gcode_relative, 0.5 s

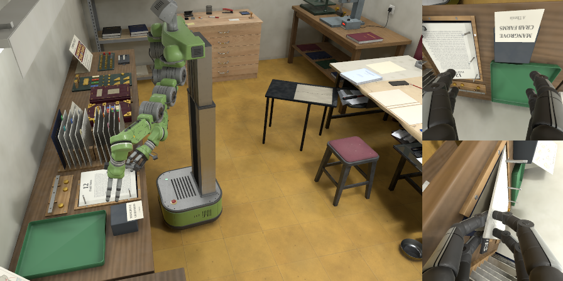R 398 405 30, 76 50 -41, 25 35 90, 0, tips 18 -8 146, 18 6 145, -18 5 145, -18 -8 147. L 485 701 200, 28 -19 -94, 13 98 -16, 126, tips 18 74 147, 18 -74 147, -18 -74 147, -18 74 147. Base. Camera 401 1860 1208, -24 -77 -58, -95 31 -1

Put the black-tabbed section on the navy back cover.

T1 G91 G1 X-38.0 Y-34.5 Z59.3 A0.2 B-2.6 C8.5 S4.2
T1 M100 (thumb) -0.2 -25.7 12.7
T1 M100 (index) 0.0 34.3 21.3
T1 M100 (middle) 0.0 34.9 23.4
T1 M100 (ring) 0.0 -36.4 22.8
T2 G91 G1 X-0.4 Y-0.3 Z1.1
